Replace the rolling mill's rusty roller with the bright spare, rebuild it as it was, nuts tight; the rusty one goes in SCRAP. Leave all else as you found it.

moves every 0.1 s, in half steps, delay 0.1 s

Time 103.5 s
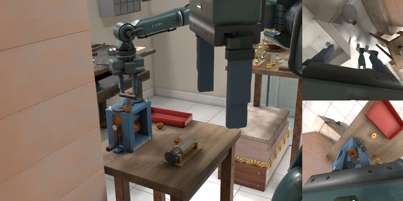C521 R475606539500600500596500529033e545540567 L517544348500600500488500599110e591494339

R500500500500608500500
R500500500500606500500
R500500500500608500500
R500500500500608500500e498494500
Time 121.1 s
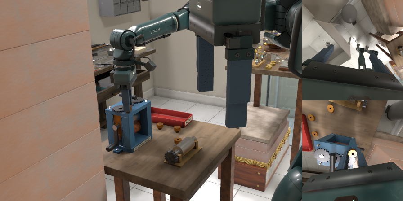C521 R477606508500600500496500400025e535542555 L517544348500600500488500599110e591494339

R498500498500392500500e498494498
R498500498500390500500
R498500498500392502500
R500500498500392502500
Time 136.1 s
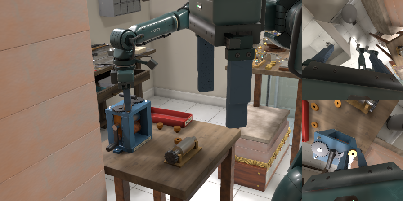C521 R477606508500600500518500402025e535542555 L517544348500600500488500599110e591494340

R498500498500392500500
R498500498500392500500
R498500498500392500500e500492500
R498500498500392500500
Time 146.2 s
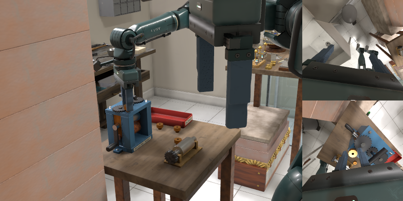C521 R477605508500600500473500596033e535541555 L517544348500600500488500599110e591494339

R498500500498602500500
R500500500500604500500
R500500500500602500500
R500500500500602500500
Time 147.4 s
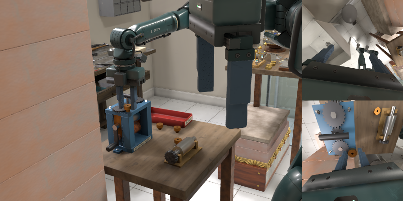C521 R476605507500600500588500452033e535542555 L517544348500600500488500599110e591494339

R500500500500580500500
R500500500500538500500
hold
hold
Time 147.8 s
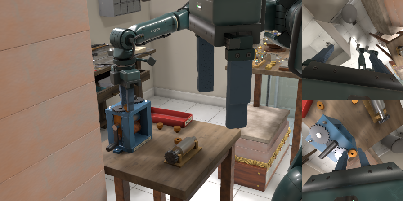C521 R476605507500600500548500412033e535542555 L517544348500600500488500599110e591494339

R500500500500498500467
hold
hold
hold
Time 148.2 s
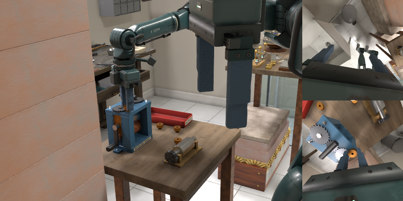C521 R476605508500600500548501412026e535542555 L517544348500600500488500599110e591494339

R500500498498492500500
R500500498498456500500
R502500498500416500500e502494502
R500500498500398500500
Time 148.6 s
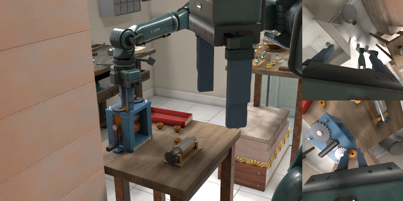C521 R476605508500600500555500416025e535542555 L517544348500600500488500599110e591494339

R500500498500392500500
R500500500500394500500
R500500500500394500500
R500500500500394500500
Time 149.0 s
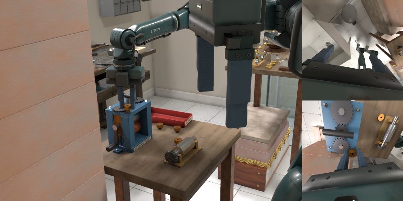C521 R476605508500600500599500489025e535542555 L517544348500600500488500599110e591494339

R500500500500394500500
R500500500500392500500
R500500500500394500500e500494500
R500500498500394500500
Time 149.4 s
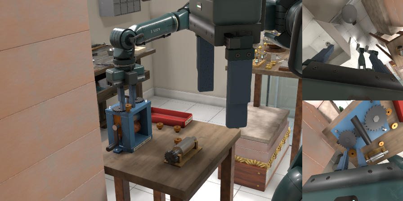C521 R477605508500600500576500565025e535542555 L517544348500600500488500599110e591494339

R498500498500394502500
R498500500500392502500
R500498500500400500500
R500494498500440500500
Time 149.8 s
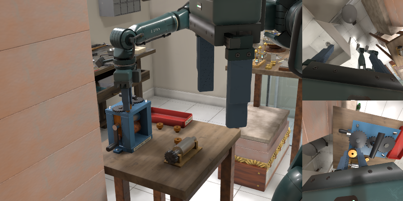C521 R477605508500600500516500599025e535542555 L517544348500600500488500599110e591494339

R500492498500480500500
R498492498
hold
hold
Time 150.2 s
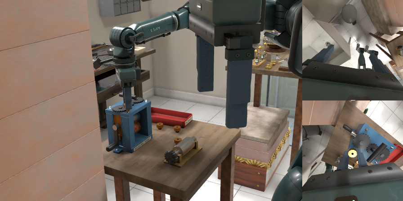C521 R476604508500600500478500598025e535542555 L517544348500600500488500599110e591494339

hold
R504478501500512500500
R513458496500524500500
R529474484500530500500
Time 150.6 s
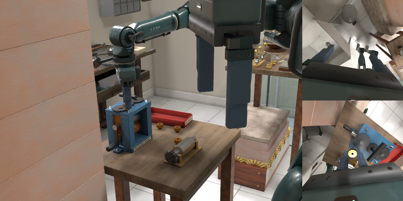C521 R477602507500600500482500598025e535541555 L517544348500600500488500599110e591494339

R546510474500534500500
R546548472500538500500e508512511
R544574476500544500500e502522502
R535586481500544500500
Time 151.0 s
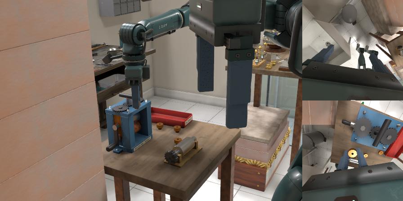C521 R485604503500600500508500600025e537541557 L517544348500600500488500599110e591493339

R531590482500544500500
R529590484500546500500
R524590487498544500500
R518586490498528500500
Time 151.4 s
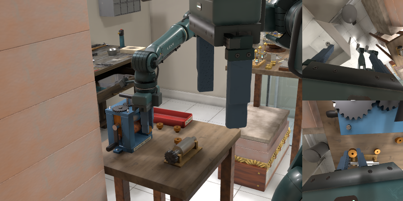C521 R492623498500600501542500591025e536549556 L517544348500600500488500599110e591494339

R511576493500512500500
R504554499
R500534500
R500516500
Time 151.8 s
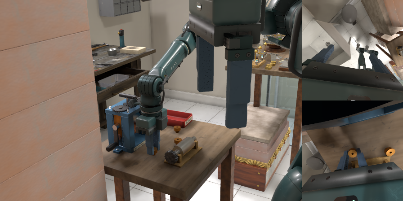C521 R495640497500600500554500584025e536557554 L517544348500600500488500599110e591494339

hold
hold
R500506500500500500513
hold
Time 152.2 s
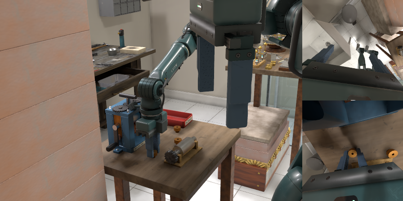C521 R495641497500600500554500584025e536557553 L517544348500600500488500599110e591494339

hold
hold
R502496500
R502486500
